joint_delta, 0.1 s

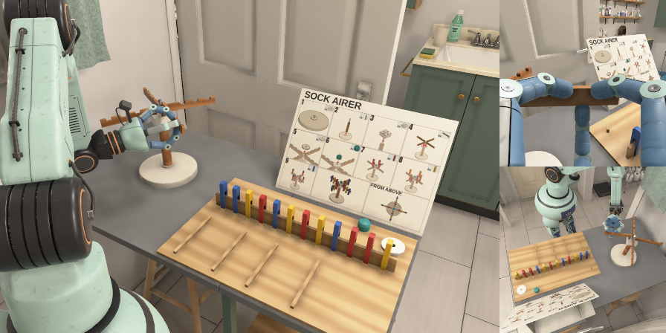R joints -23 50 115 -102 97 -69, 520 -41 1053, 54 -83 13, -67 -51 -53, 23, tips 0 -21 131, 15 10 132, -17 9 132. Torso joints 315. Base. Camera -402 -337 1540, 83 10 -55, 12 -99 0

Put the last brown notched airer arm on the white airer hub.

R500522489493532494485t500504498i493497496m508496495 B500500500
